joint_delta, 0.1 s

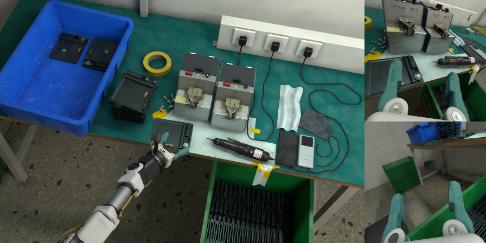R joints 75 46 15 107 -126 -93 -154, 343 -363 -16, 52 85 -7, 85 -52 4, 72. L joints -50 43 -33 79 145 16 54, 659 -133 114, 85 -44 -28, -46 -89 0, 72. Torso joints 395. Camera -16 -225 1328, 53 6 -84, 19 -98 5

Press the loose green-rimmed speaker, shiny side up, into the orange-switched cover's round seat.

done
